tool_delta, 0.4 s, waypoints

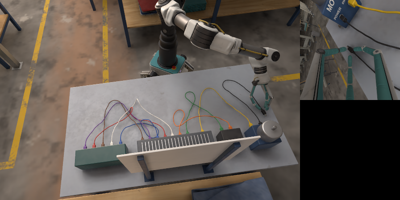R 584 1005 492, 21 71 -67, -21 71 68, 28, tips 0 -20 199, 17 10 199, -17 10 199. Base. Camera 1039, -5 87 49, 100 6 0

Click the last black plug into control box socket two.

R499505524500502502485t500509500i493496500m507496500 B500500500
